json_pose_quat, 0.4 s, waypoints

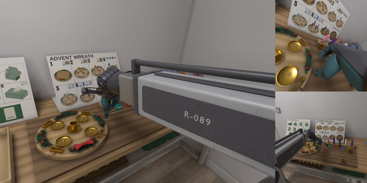R 673 45 98, 0 1 -100, 90 -44 0, 42, tips 14 19 122, 24 76 123, 6 76 123, -9 31 78, -18 32 69. Base. Camera 126 280 493, 73 -53 -43, -54 -84 10
{"arm": {"position": [0.673, 0.045, 0.098], "rotation": [0.003, -0.849, -0.528, -0.003], "gripper": 0.042, "thumb": [0.014, 0.019, 0.122], "index": [0.024, 0.076, 0.123], "middle": [0.006, 0.076, 0.123], "ring": [-0.009, 0.031, 0.078], "little": [-0.018, 0.032, 0.069]}, "base": [0.000, 0.000, 0.000]}

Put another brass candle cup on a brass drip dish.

{"arm": {"position": [0.636, -0.103, 0.097], "rotation": [-0.003, -0.788, -0.616, 0.001], "gripper": 0.043, "thumb": [0.014, 0.018, 0.122], "index": [0.023, 0.077, 0.122], "middle": [0.006, 0.077, 0.122], "ring": [-0.009, 0.031, 0.077], "little": [-0.018, 0.032, 0.070]}}
